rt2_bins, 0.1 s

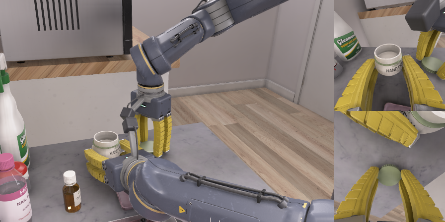R 587 3 12, -1 0 -100, 83 -56 0, 51. L 681 94 43, 57 -78 -24, -81 -59 0, 61. Camera 521 706 443, 3 -91 -42, -100 -5 3

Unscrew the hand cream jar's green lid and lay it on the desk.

0 128 128 128 128 128 128 72 128 128 128 128 128 128 155
